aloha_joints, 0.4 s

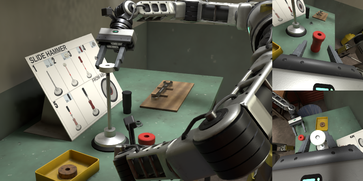R joints 89 37 -85 92 -62 52 -39, 499 -5 257, 8 76 -64, 99 -10 0, 48. L joints 56 69 -96 105 -17 39 -116, 357 143 76, 7 -94 -34, -100 -8 0, 70. Torso joints 472. Base. Camera 176 963 546, 22 -91 -34, -97 -24 -1
[0.983, 1.196, -1.667, 1.831, -0.297, 0.681, -2.021, 0.64, 1.547, 0.648, -1.488, 1.598, -1.083, 0.905, -0.685, 0.44, 0.472, 0.000, 0.000, 0.000]

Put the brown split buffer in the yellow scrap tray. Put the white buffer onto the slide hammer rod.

[0.911, 1.027, -1.658, 1.775, -0.306, 0.557, -2.044, 0.64, 1.425, 0.644, -1.517, 1.588, -1.134, 0.821, -0.760, 0.34, 0.472, 0.000, 0.000, 0.000]
